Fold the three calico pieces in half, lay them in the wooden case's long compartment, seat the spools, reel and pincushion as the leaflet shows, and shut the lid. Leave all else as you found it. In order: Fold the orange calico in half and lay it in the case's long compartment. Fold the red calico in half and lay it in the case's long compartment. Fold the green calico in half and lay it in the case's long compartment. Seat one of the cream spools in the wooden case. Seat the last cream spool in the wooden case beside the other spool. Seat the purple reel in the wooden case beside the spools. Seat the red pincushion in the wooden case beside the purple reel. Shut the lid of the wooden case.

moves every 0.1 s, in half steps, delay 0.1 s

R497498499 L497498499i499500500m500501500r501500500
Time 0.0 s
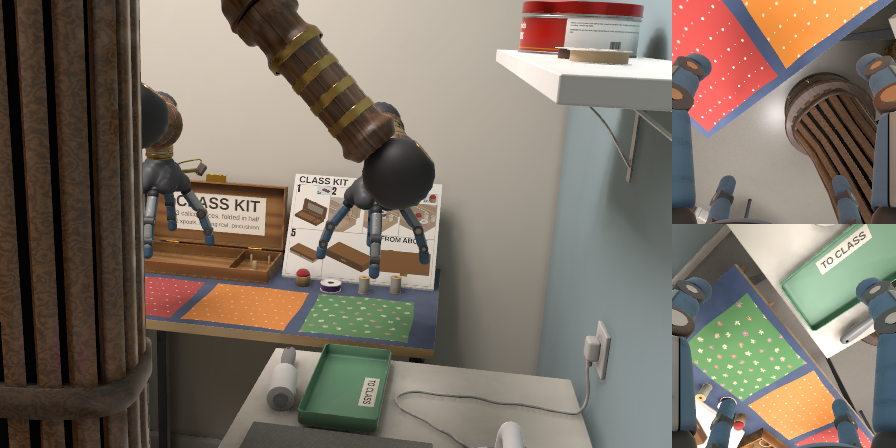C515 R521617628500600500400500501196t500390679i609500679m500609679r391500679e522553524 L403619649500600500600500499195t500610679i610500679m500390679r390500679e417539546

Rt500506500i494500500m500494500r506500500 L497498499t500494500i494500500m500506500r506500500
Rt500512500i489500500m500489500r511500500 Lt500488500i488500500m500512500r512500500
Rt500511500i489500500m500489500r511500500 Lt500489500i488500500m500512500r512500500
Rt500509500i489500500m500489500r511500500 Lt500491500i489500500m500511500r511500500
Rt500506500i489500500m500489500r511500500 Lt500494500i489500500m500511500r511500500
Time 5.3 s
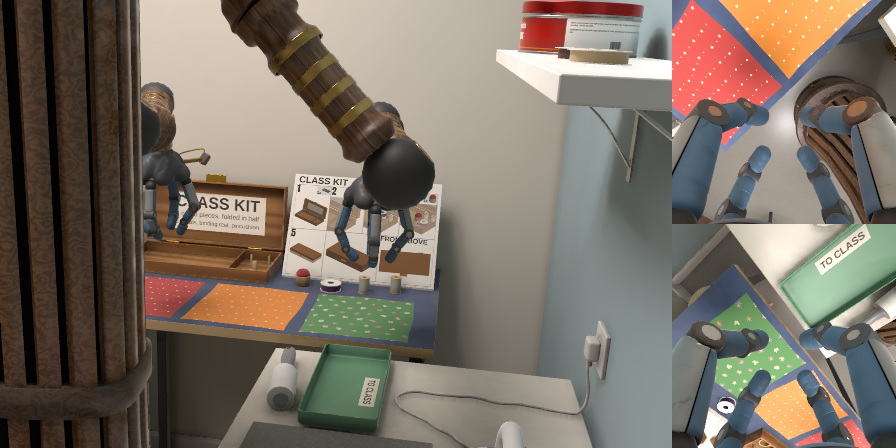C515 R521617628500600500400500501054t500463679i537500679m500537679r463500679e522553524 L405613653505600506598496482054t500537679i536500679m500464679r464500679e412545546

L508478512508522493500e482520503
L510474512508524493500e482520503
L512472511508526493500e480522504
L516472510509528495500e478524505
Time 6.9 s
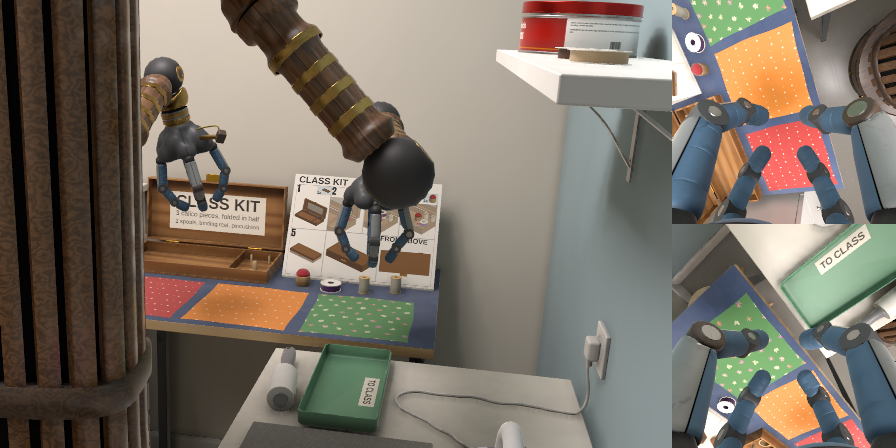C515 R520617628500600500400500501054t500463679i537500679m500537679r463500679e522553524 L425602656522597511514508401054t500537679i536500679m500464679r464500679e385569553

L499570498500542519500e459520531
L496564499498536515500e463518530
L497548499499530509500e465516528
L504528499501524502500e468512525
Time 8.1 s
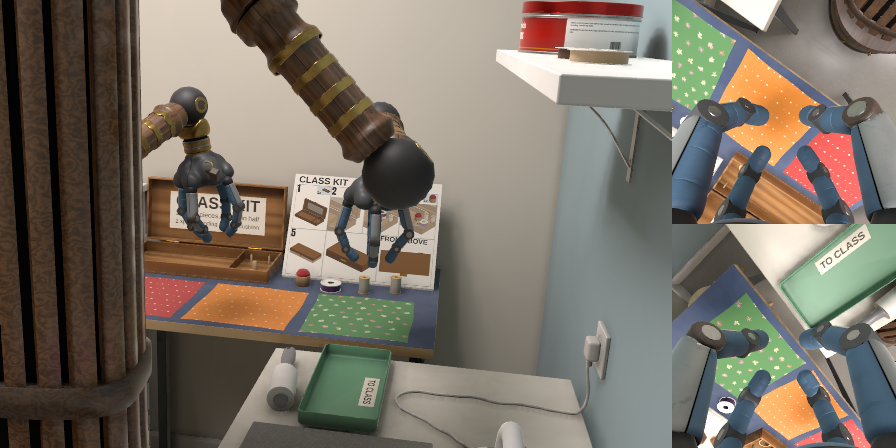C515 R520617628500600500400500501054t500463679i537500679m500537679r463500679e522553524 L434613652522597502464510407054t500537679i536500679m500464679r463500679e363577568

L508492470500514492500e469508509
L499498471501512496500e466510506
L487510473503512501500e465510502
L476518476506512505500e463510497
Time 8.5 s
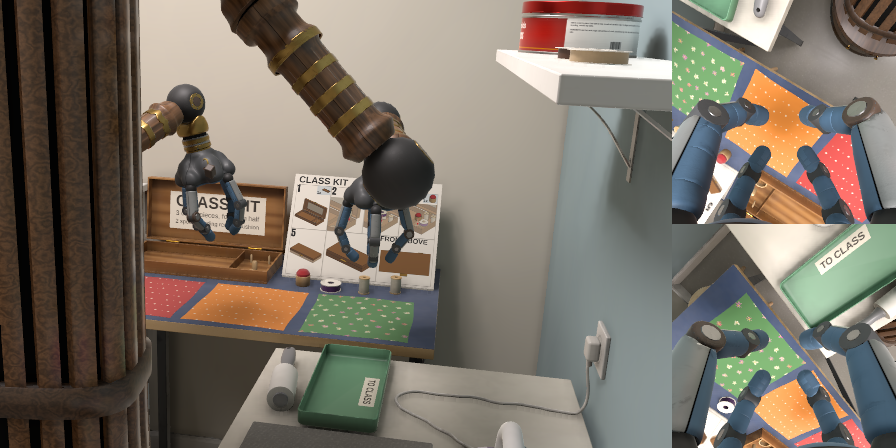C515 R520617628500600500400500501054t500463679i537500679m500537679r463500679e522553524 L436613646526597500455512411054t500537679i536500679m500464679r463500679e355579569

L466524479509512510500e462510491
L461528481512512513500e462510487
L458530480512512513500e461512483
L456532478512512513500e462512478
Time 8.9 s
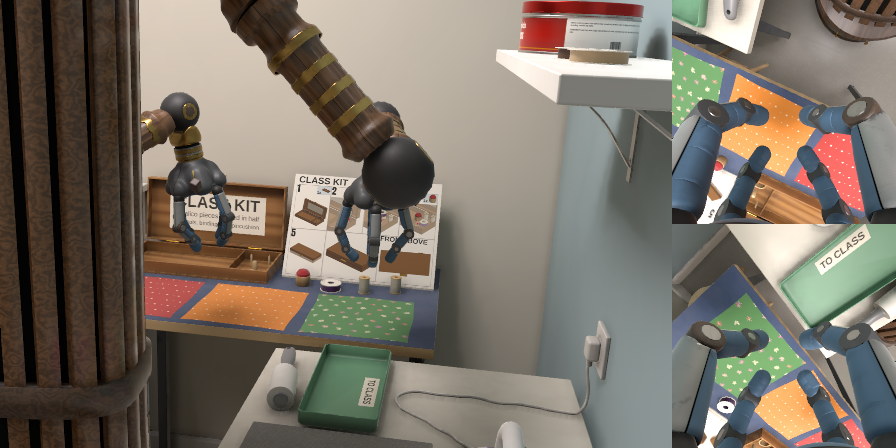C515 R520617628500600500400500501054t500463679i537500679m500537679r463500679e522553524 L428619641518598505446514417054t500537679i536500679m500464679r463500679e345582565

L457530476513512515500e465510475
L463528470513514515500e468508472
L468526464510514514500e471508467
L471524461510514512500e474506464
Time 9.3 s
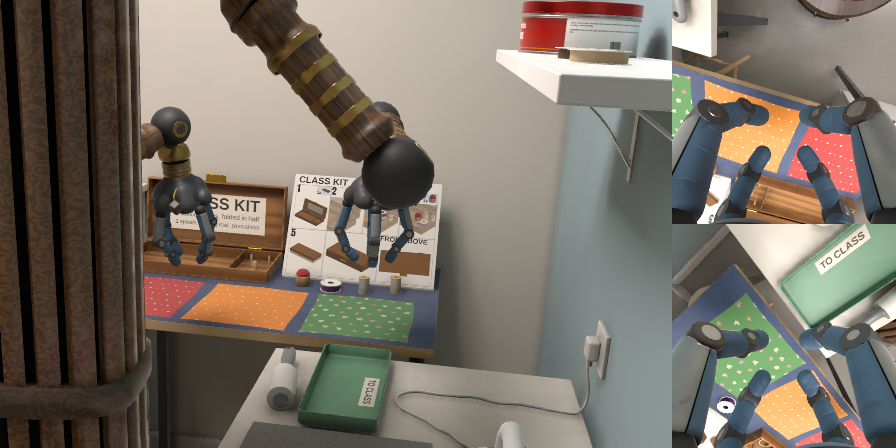C515 R520617628500600500400500501054t500463679i537500679m500537679r463500679e522553524 L419625636508599514436516425054t500537679i536500679m500464679r463500679e337584558

L478520457510514512500
L486514456509514510500
L496506459508514506500
L506496467505514503500
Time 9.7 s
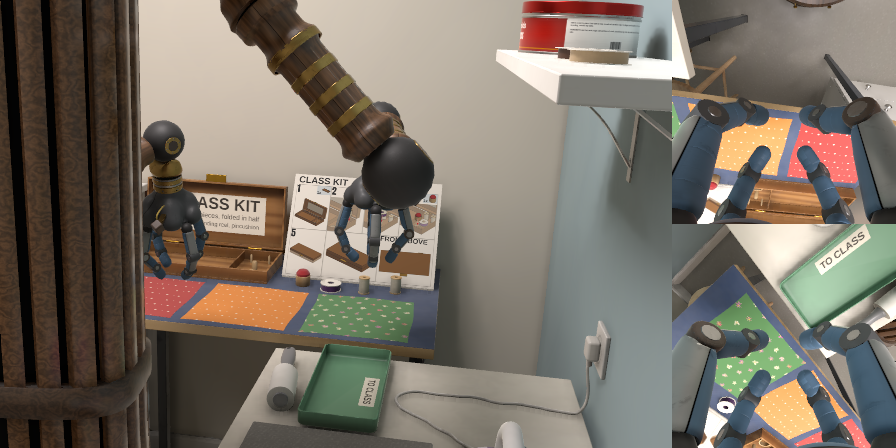C515 R521617628500600500400500501054t500463679i537500679m500537679r463500679e522553524 L415630627503598520427516433054t500537679i536500679m500464679r463500679e333585550

L519486473504512499500e505500488
L526480483503512495500
L537468491504514492500
L545458497505516490500
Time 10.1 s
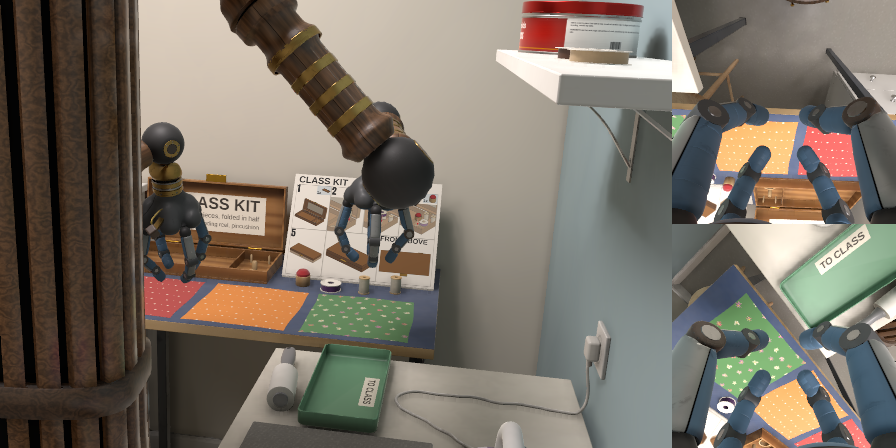C515 R521617628500600500400500501054t500463679i537500679m500537679r463500679e522553524 L419627623506597522422518440054t500537679i536500679m500464679r463500679e333585549

L538458507503512491500
L533460513501512491500e509498541
L528460516501512491500e503496549
L525456521501514491500e499494559
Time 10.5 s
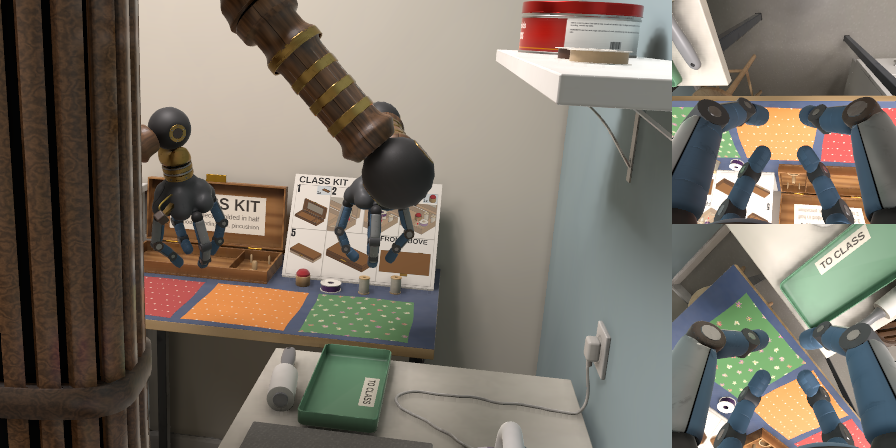C515 R521617628500600500400500501054t500463679i537500679m500537679r463500679e522553524 L428619625513596524418524448054t500537679i536500679m500464679r463500679e335585556

L524456522501516491500e495492564
L514466519502514493500e490492555
L507474515501512496500e488492550
L500478513501512497500e484490551
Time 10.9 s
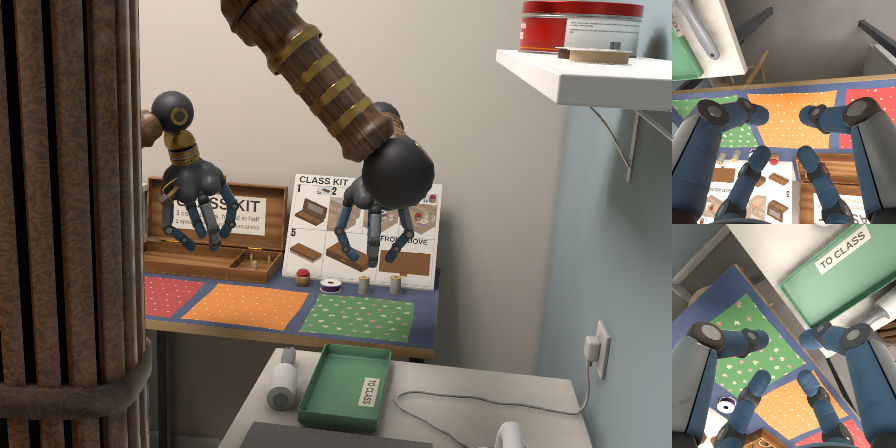C515 R521617628500600500400500501054t500463679i537500679m500537679r463500679e522553524 L433610630521595524414529458054t500537679i537500679m500464679r463500679e333583568

L495482510500512500500e482490550
L490486507500512500500e479490546
L487490506501512502500e476488545
L481494506499512503500e474488544
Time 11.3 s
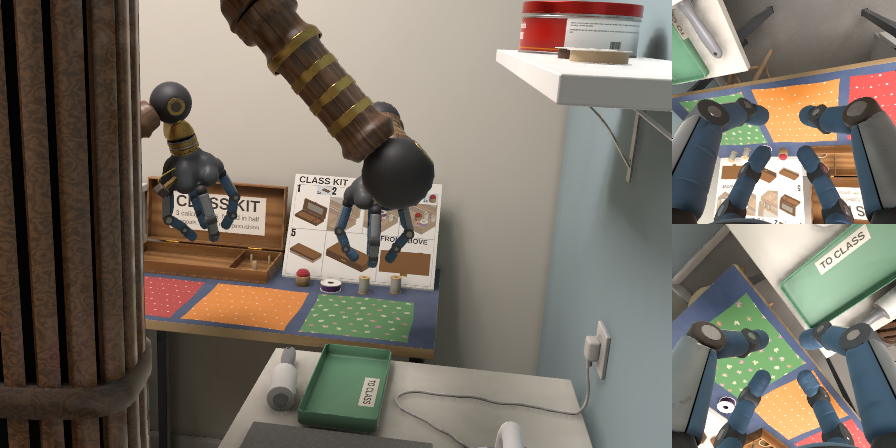C515 R521617628500600500400500501054t500463679i537500679m500537679r463500679e522553524 L432607632523595522411529466054t500537679i537500679m500464679r463500679e328581577

L478498503497510503500e471488541
L473502502497510505500e470486539
L471504501497510505500e470486537
L470506497497510505500e468486533
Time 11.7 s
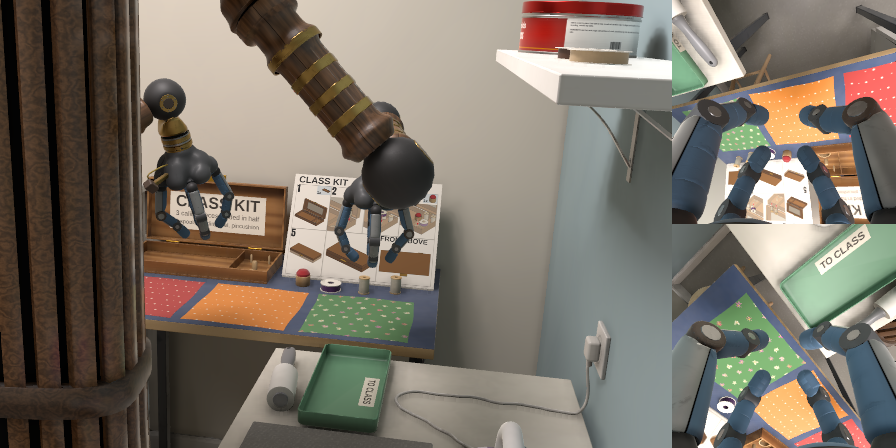C515 R521617628500600500400500501054t500463679i537500679m500537679r463500679e522553524 L427607633521596519407526473054t500537679i537500679m500464679r463500679e321579584

L467510496496508508500e470486530
L465512496496508508500e469486528
L465512494496508508500e468488527
L462512491496506508500e470488524
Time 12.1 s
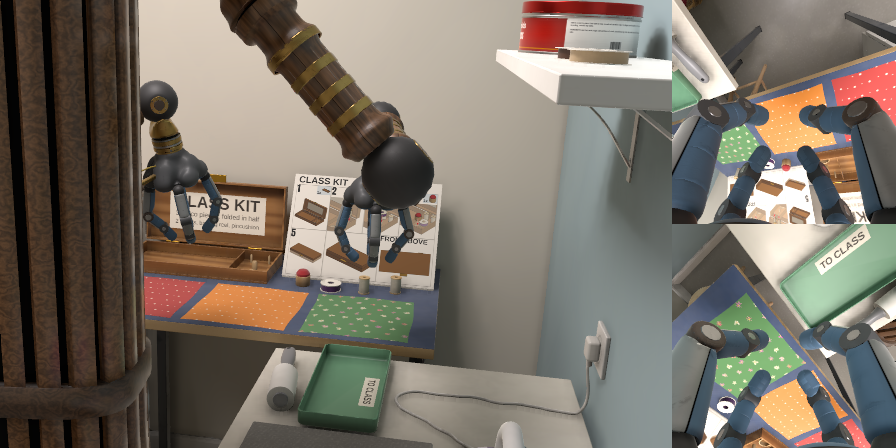C515 R521617628500600500400500501054t500463679i537500679m500537679r463500679e522553524 L420610632518597516405521479054t500537679i537500679m500464679r463500679e314576589

L462514491494506508500e469488520
L462516491494506506500e472488517
L462514491494506508500e471488515
L461514489494506508500e474488512
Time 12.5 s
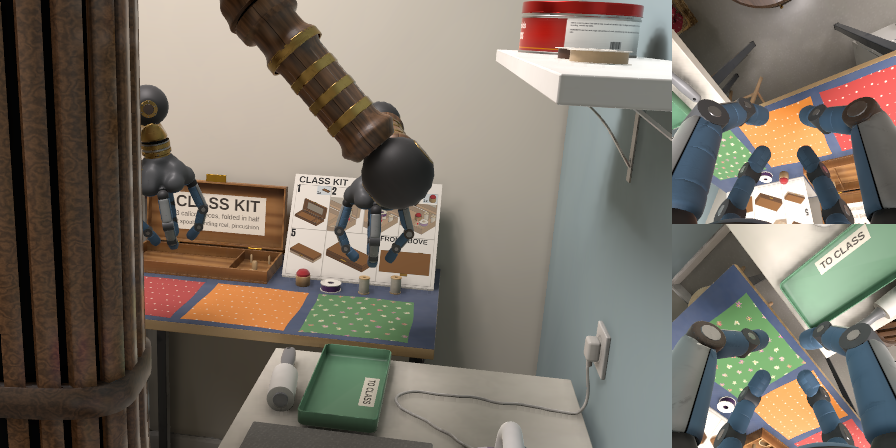C515 R520617628500600500400500501054t500463679i537500679m500537679r463500679e522553524 L412613631513598512403515483054t500537679i537500679m500464679r463500679e306574592

L463516488494504508500e474488510
L463516488494504506500e476490510
L463512488494504506500e477492507
L467512487495504506500e479492507
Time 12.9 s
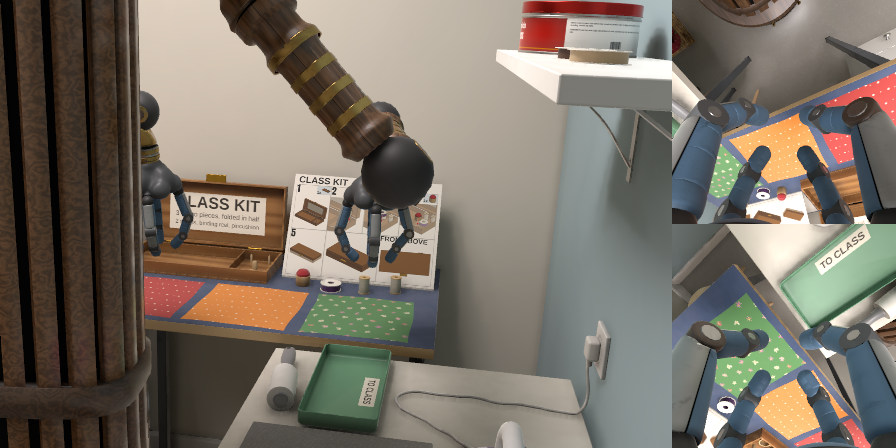C515 R521617628500600500400500501054t500463679i537500679m500537679r463500679e522553524 L403617628508599507401509486054t500537679i537500679m500464679r463500679e300571594

L469512487495504506500e481492506
L469510489495502506500e483492505
L471510488495502506500e485492505
L474510489495502506500e487494504
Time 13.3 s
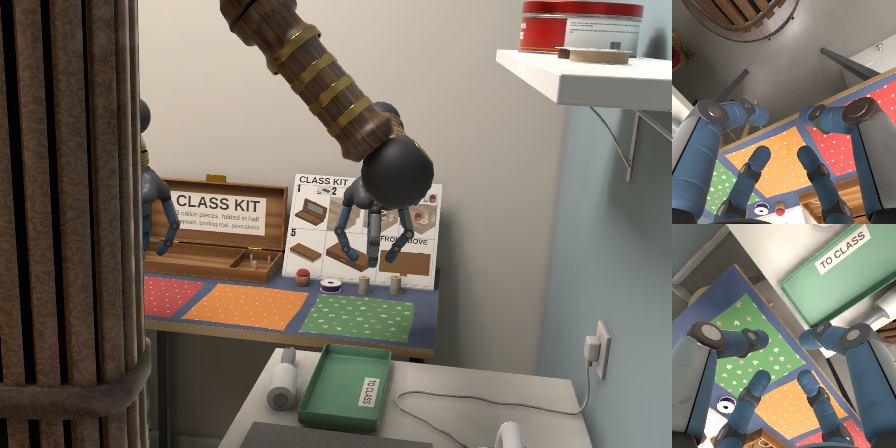C515 R521617628500600500400500501054t500463679i537500679m500537679r463500679e522553524 L397620626504600504401505488054t500537679i537500679m500464679r463500679e295570594

L476508491495502504500e490496503
L481506491497502503500e490496503
L482504491497500503500
L485504492497500503500
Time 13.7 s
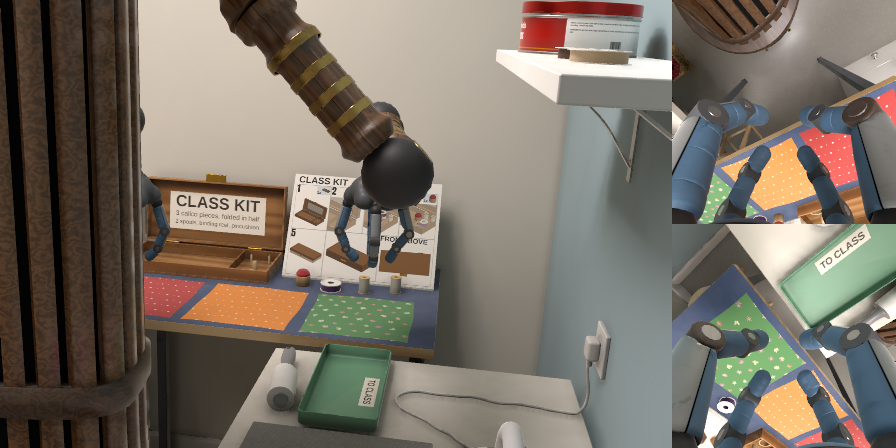C515 R520617628500600500400500501054t500463679i537500679m500537679r463500679e522553524 L392622624501600501401502489054t500537679i537500679m500464679r463500679e292569595

L488502495
L491502497
hold
hold
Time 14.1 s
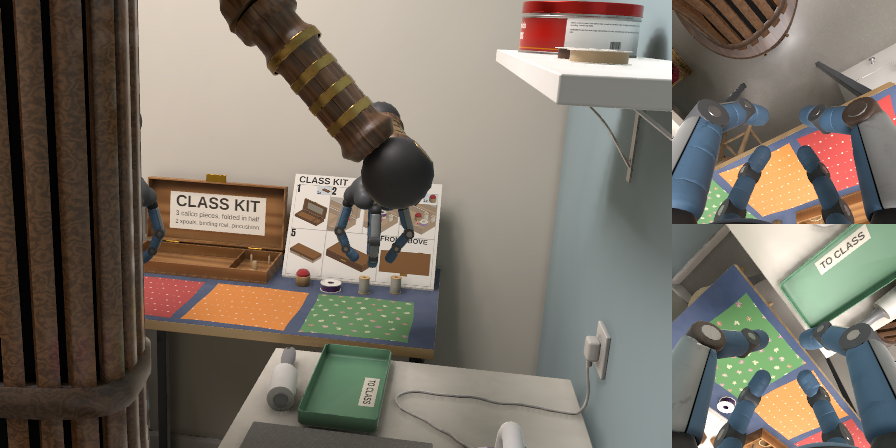C515 R521617628500600500400500501054t500463679i537500679m500537679r463500679e522553524 L390623623500600500401500489054t500537679i537500679m500464679r463500679e291568594

hold
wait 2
R499500498501502497500
R501502497501504497500
R501504497503504497500
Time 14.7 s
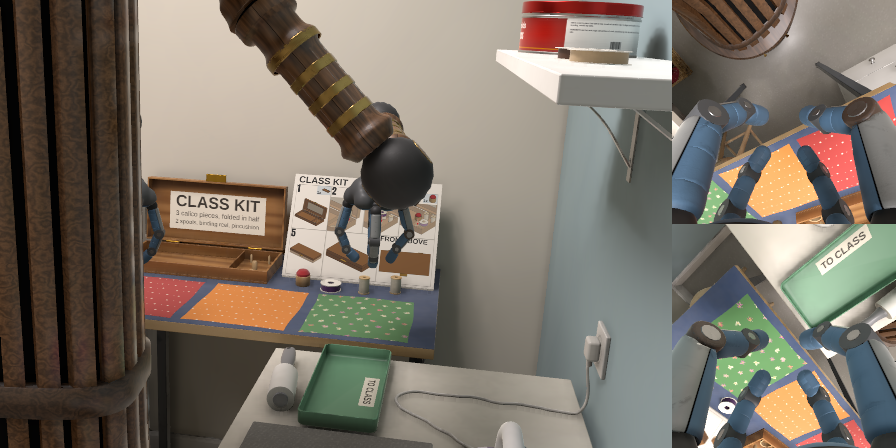C515 R521618628501600500400501502054t500463679i537500679m500537679r463500679e522554523 L390623623500600500401500489054t500537679i537500679m500464679r463500679e291568594

R503506497503506497500
R504508499505508496500
R506510498505508496500e497500490
R506510498505508494500e497498490
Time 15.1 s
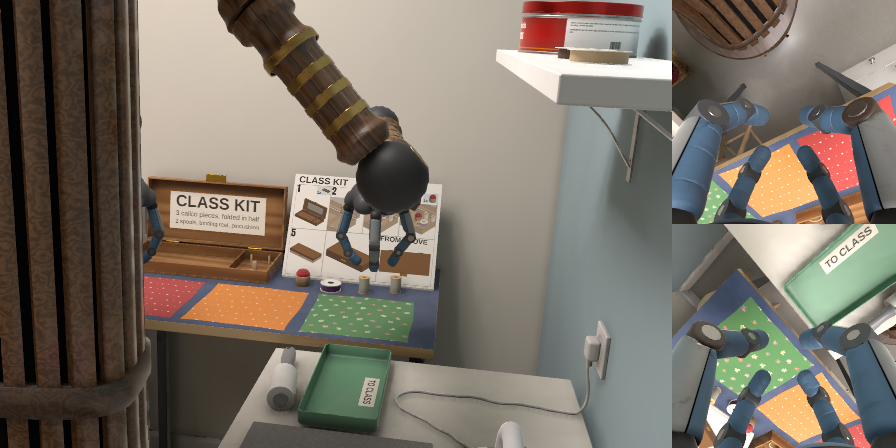C515 R522620628503600503400503508054t500463679i537500679m500537679r463500679e520554521 L390623623500600500401500489054t500537679i537500679m500464679r463500679e291568594

R508512498506510494500e492502488
R508514498508512493500e490506486
R508514498508514493500e489506485
R510514497510514493500e486506483
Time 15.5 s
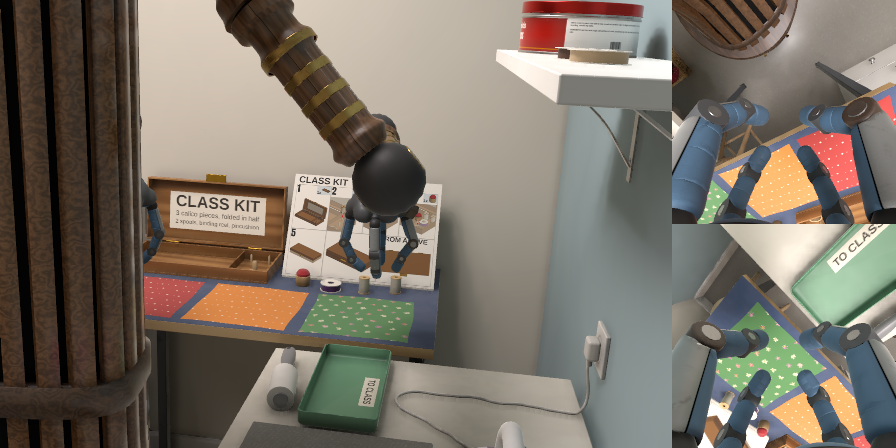C515 R525623628509599508402507517054t500463679i537500679m500537679r463500679e518555518 L390623623500600500401500489054t500537679i537500679m500464679r463500679e291568594

R510514497510514491500e486506481
R510516497510514491500e484508482
R508516500512514492500e481508481
R508514500514516491500e481508479
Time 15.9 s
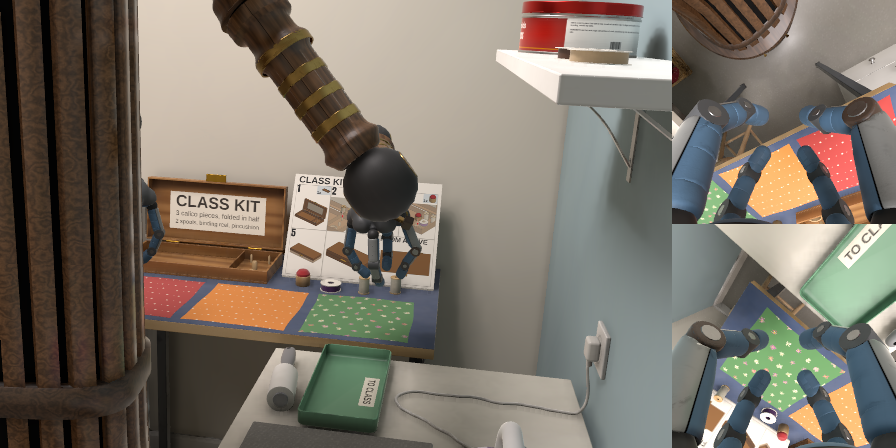C515 R528627628516598515405511529054t500463679i537500679m500537679r463500679e514557513 L390623623500600500401500489054t500537679i537500679m500464679r463500679e291568594

R508514500516516491500e478510477
R508514500516516491500e476510478
R506512500516516491500e475510479
R503510501518516490500e472510477
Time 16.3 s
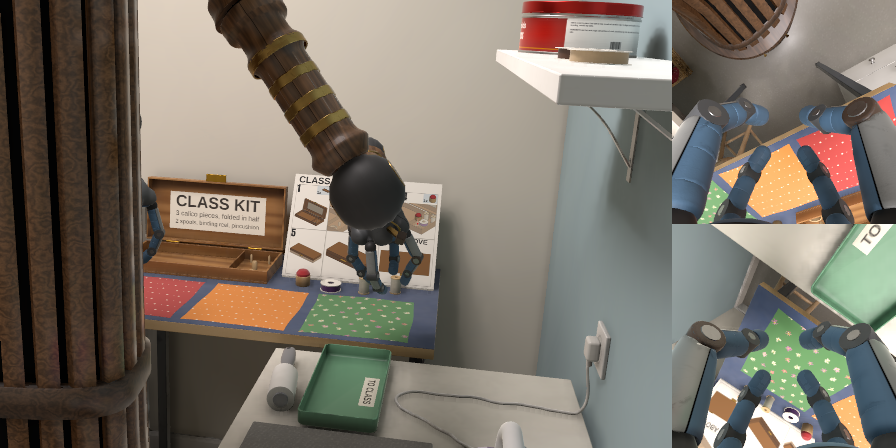C515 R530631629525594524410513542054t500463679i537500679m500537679r463500679e509559508 L390622623500600500401500489054t500537679i537500679m500464679r463500679e291568594

R497510505520516492500e470512478
R488508510521514493500e466514479
R472508519524512497500e460518485
R449510532526510502500e451526492
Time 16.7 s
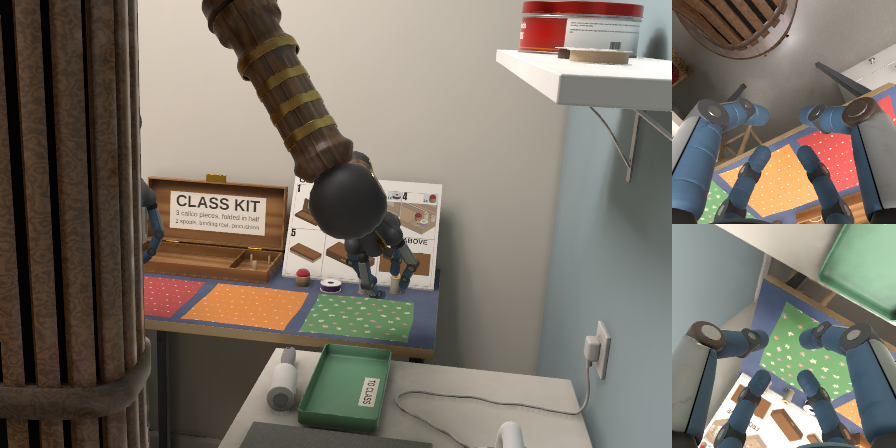C515 R528633632532588536416509554054t500463679i537500679m500537679r463500679e501562503 L390622623500600500401500489054t500537679i537500679m500464679r463500679e291568594

R426510544526508509500e445534505
R410506555523504512500e446536515
R402502562519500515500e449534524
R398496563518498517500e450534528
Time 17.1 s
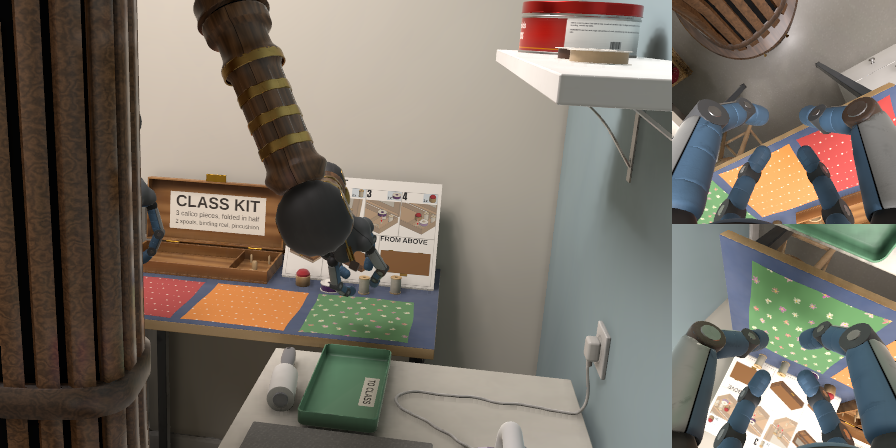C515 R509635645526583549418492557054t500463679i537500679m500537679r463500679e489569506 L390622623500600500401500489054t500537679i537500679m500464679r463500679e291568594

R394492562519498519500e451532532
R387488562517496520500e450530534
R384486557513496521500e447530537
R378490546507496523500e443528539
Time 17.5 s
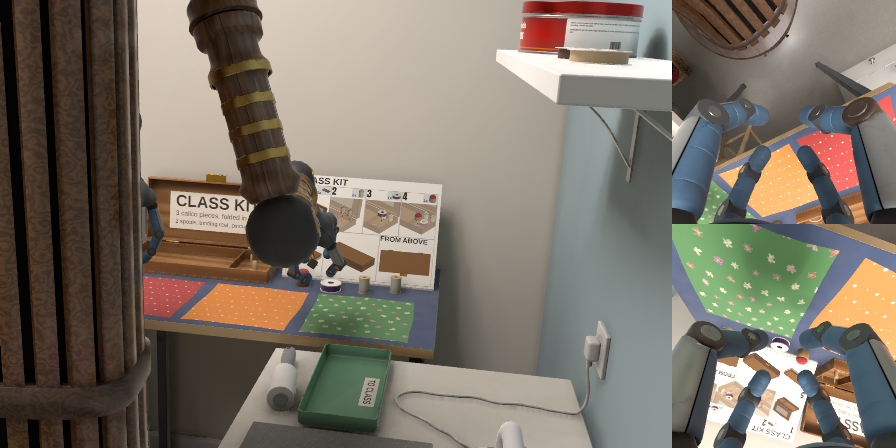C515 R484633660513579559420473553054t500463679i537500679m500537679r463500679e478576513 L390623623500600500401500489054t500537679i537500679m500464679r463500679e291568594

R384498530499496523500e442524535
R403506511493498519500e446520527
R422510497490498516500e452516521
R433508494490498516500e456514520
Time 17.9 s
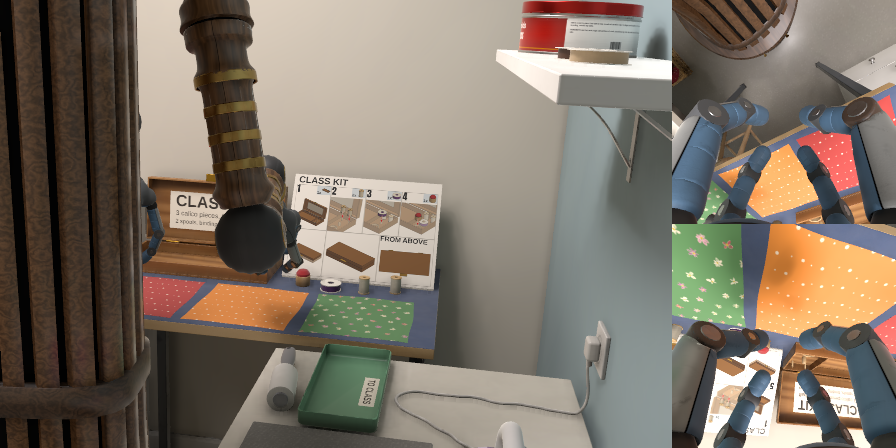C515 R461634664500582557424463553054t500463679i537500679m500537679r463500679e466581519 L390623623500600500401500489054t500537679i537500679m500464679r463500679e291568594

R438506496490498514500e458512521
R441502499489496512500e458510528
R442498503491496511500e461510529
R444494507491496511500e463510530
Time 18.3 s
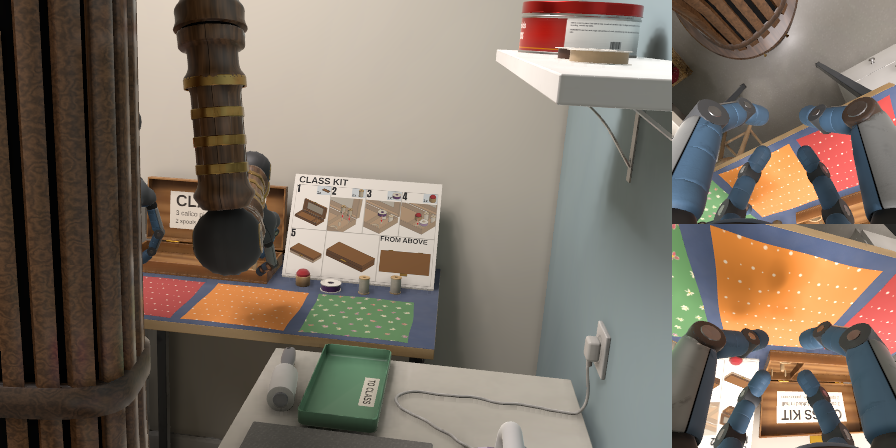C515 R448635663491586551426460555054t500463679i537500679m500537679r463500679e457583524 L390623623500600500401500489054t500537679i537500679m500464679r463500679e291568594

R446490508491496511500e466508533
R450486509491494511500e469508535
R453484510493494511500e470508537
R458480513494494508500e474506537
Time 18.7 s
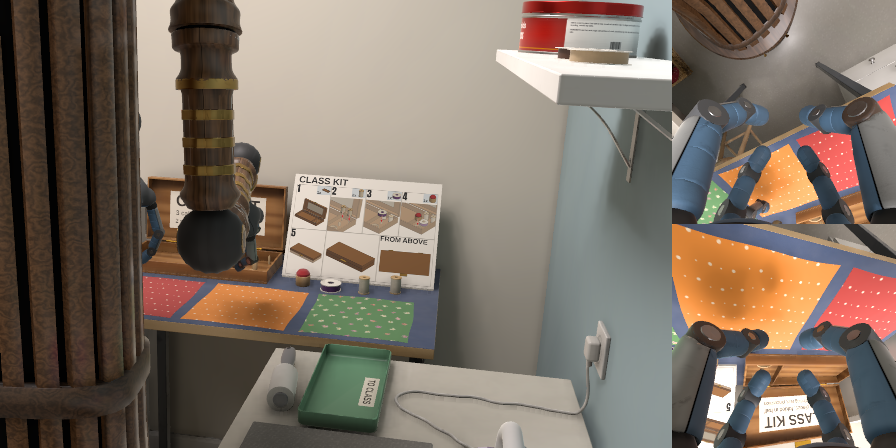C515 R436632666482588545428457554054t500463679i537500679m500537679r463500679e450585531 L390623623500600500401500489054t500537679i537500679m500464679r463500679e291568594

R461476516494494508500e478504543
R464474518494492508500e482504543
R469474516494492506500e485502545
R476472516495492504500e489502545
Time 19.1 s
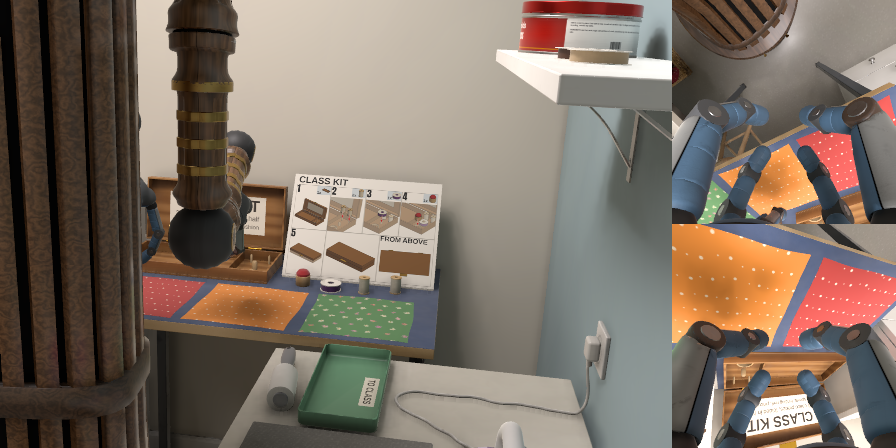C515 R428627670475588539427456553054t500463679i537500679m500537679r463500679e446585539 L390623623500600500401500489054t500537679i537500679m500464679r463500679e291568594

R480470517495492504500e493502544
R484470515495492504500e495500545
R490470516494492502500e499498544
R497474511494492502500
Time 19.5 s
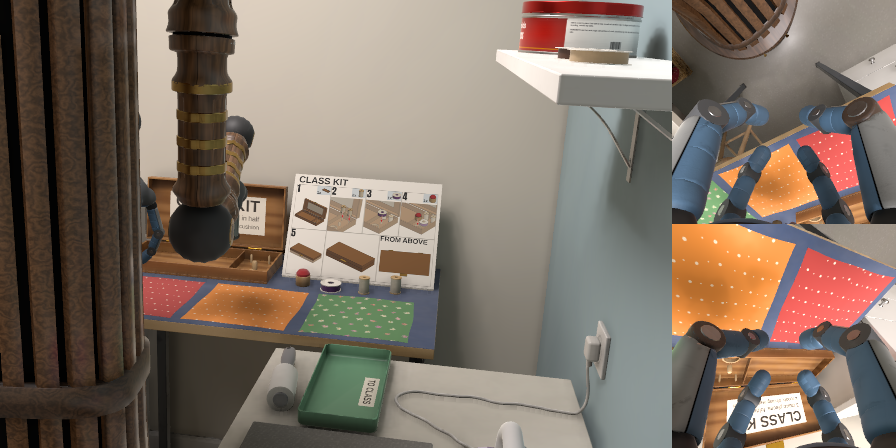C515 R424621673471589534425457550054t500463679i537500679m500537679r463500679e445585548 L390622623500600500401500489054t500537679i537500679m500464679r463500679e291568594

R505478509494492500500
R511480509495494497500
R517484507495494497500
R520488504493494498500
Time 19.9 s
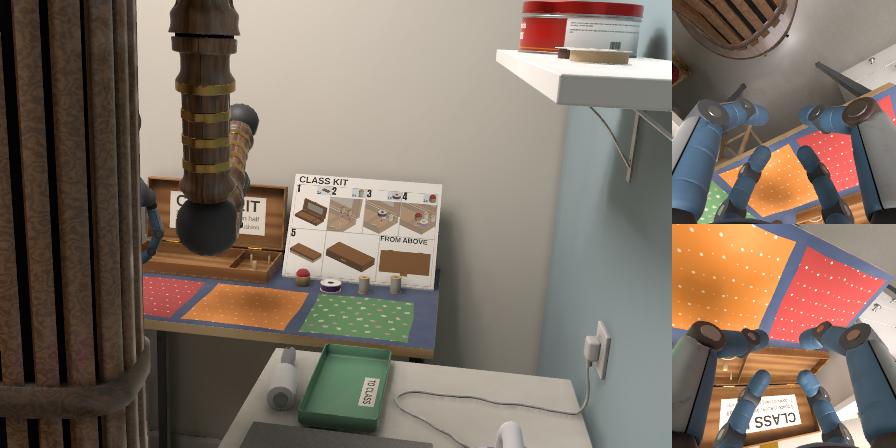C515 R426617675471591529422460548054t500463679i537500679m500537679r463500679e447585556 L390623623500600500401500489054t500537679i537500679m500464679r463500679e291568594

R517490501492490496500e518498532
R506490498497484497500e522496529
R492492494497472497500e525496528
R474494489498460501500e526494530
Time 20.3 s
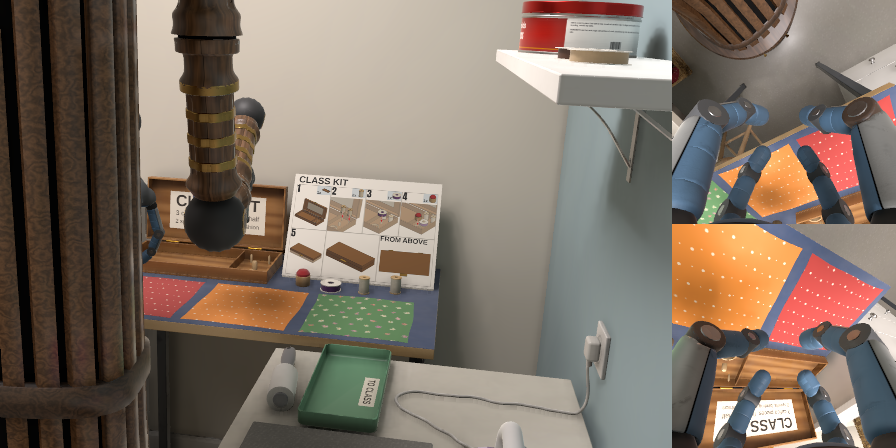C515 R427615675470593523416463540054t500463679i537500679m500537679r463500679e450584561 L390622623500600500401500489054t500537679i537500679m500464679r463500679e291568594

R459498483499456503500e524496524
R452500479501454504500e523496520
R454504474502454506500e522496516
R459506471502456506500e523496514
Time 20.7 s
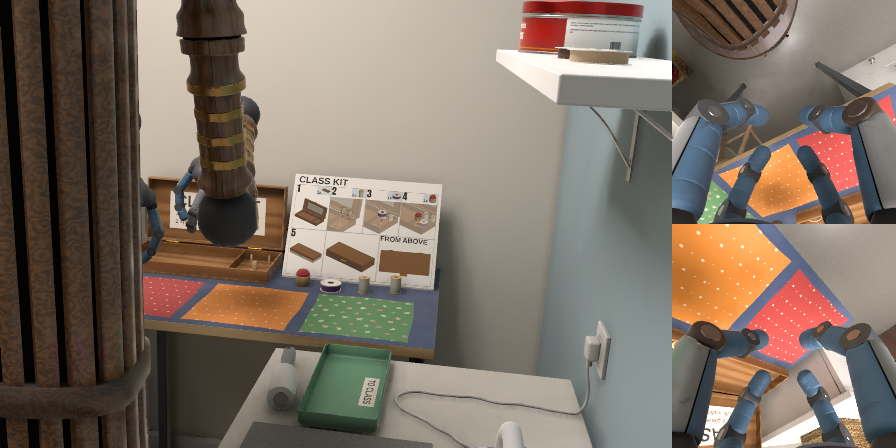C515 R417616671462592511408461508054t500463679i537500679m500537679r463500679e454584564 L390623623500600500401500489054t500537679i537500679m500464679r463500679e291568594

R463506468500456506500e526494515
R468510464500456506500e528494514
R473512460500458506500e528496510
R478514457498460507500e528496508
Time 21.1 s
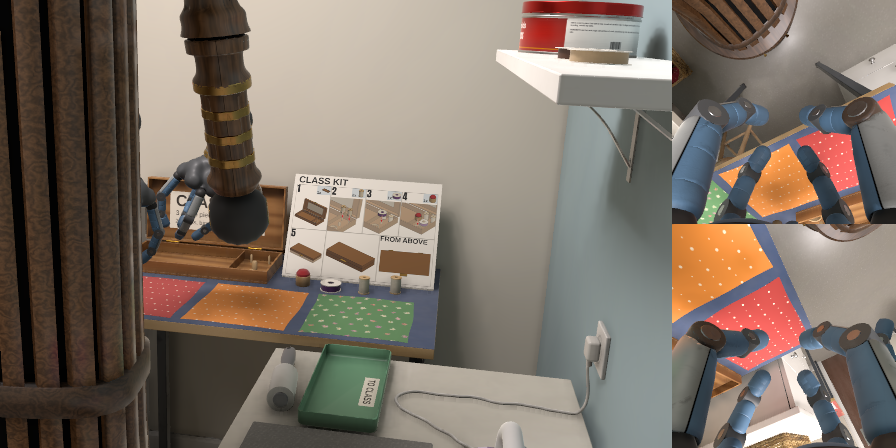C515 R410618663457590497412457477054t500463679i537500679m500537679r463500679e459583566 L390623623500600500401500489054t500537679i537500679m500464679r463500679e291568594

R482514455496462508500e528494508
R486514454498464507500e531494507
R493512458497468505500e535494506
R502508466498476501500e538492509
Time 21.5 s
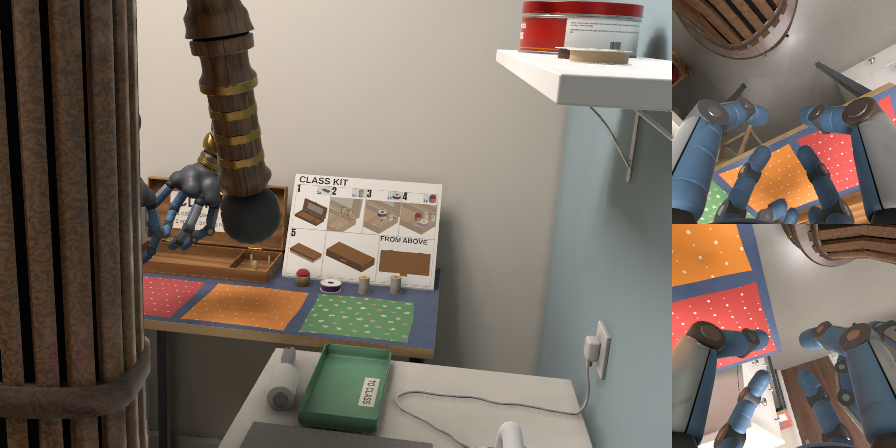C515 R407621653455588483424453455054t500463679i537500679m500537679r463500679e464582566 L390623623500600500401500489054t500537679i537500679m500464679r463500679e291568594

R514502477500486494500e545488511
R524496488501498489500e552486511
R532492496503506484500e556484512
R537490499505512482500e558482511
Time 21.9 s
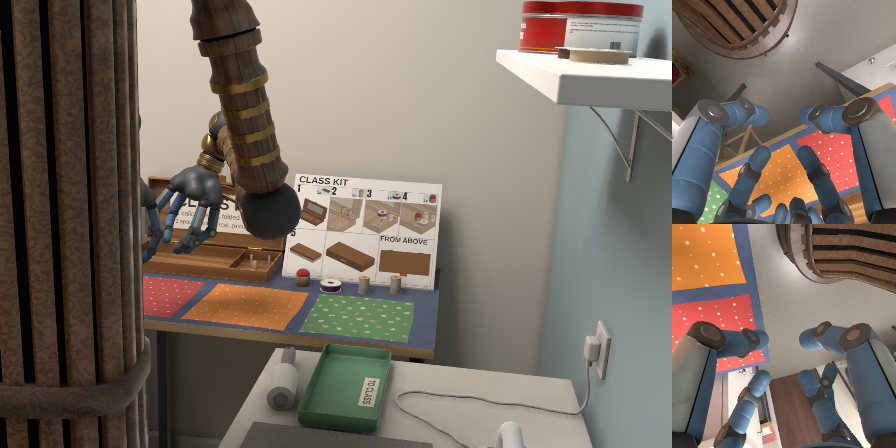C515 R412621650463592483422460452054t500463679i537500679m500537679r463500679e474580567 L390623623500600500401500489054t500537679i537500679m500464679r463500679e291568594

R537490497505514482500e557482509
R536490493505514482500e554480506
R534492489505514482500e551480503
R532496488503514484500e548480500
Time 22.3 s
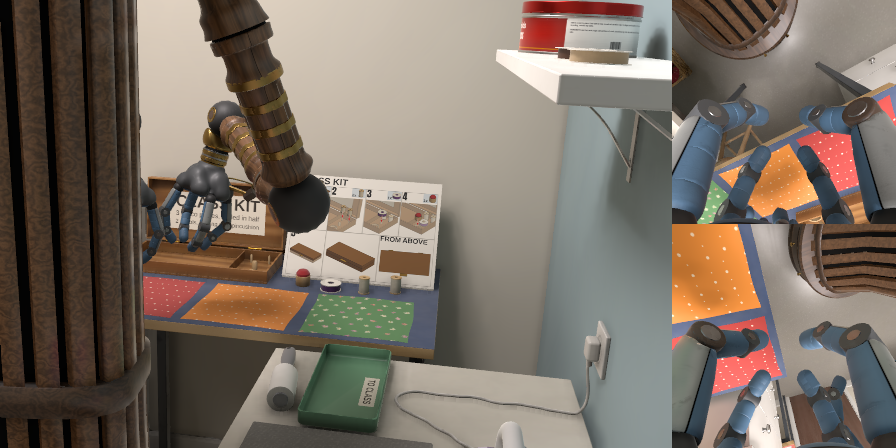C515 R420620649475596491412474460054t500463679i537500679m500537679r463500679e487576567 L390622623500600500401500489054t500537679i537500679m500464679r463500679e291568594

R531498484504514486500e546482498
R530498480505514488500e542482495
R529498478503512489500e540482494
R526500477501510489500e536482495
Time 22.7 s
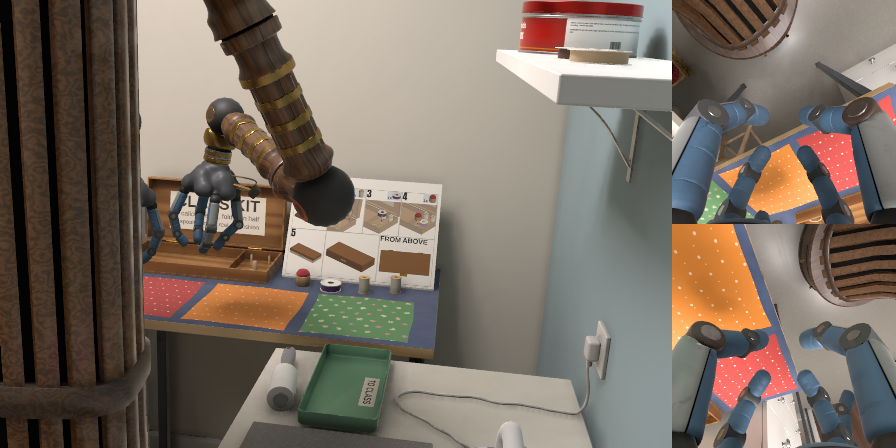C515 R428620646484599496406484469054t500463679i537500679m500537679r463500679e497572565 L390622623500600500401500489054t500537679i537500679m500464679r463500679e291568594

R524502476501510489500e534482494
R523502474501510491500e533484492
R521502475502510493500e532484490
R521502475502510493500e529484491
